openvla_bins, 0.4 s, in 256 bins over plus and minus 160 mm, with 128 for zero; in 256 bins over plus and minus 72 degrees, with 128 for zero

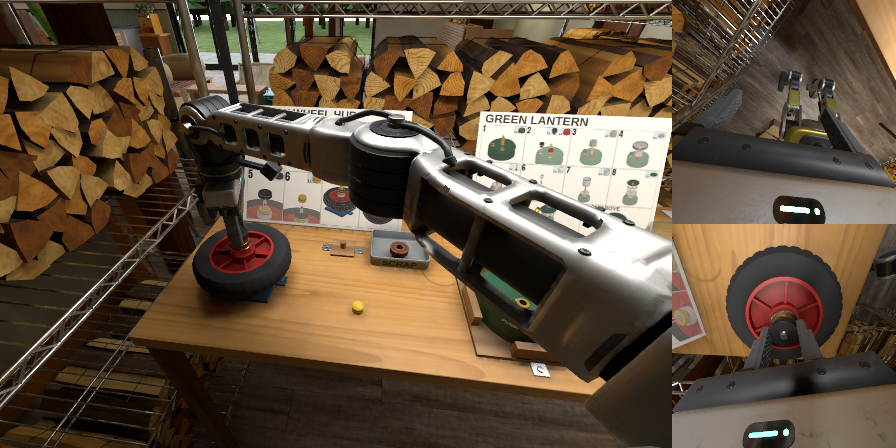R -186 15 553, 0 80 60, 16 60 -79, 34. L -293 117 115, 0 80 60, 91 -24 32, 110. Base. Head -24 37. Camera 473, 0 -80 -60

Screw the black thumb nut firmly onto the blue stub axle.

128 128 128 128 200 183 58 128 128 128 128 128 128 255 128 128 128 128 128
